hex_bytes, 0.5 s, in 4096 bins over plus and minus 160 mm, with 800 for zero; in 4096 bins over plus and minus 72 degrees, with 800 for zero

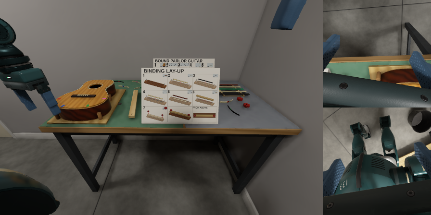R 164 -8 113, 0 100 0, 95 0 -31, 110. L -376 220 325, 7 100 -5, -94 8 32, 110. Base. Camera 459, 0 56 83, 100 0 0

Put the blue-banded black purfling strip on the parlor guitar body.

8008008008008008000006224EAB457D2810A56000800800800
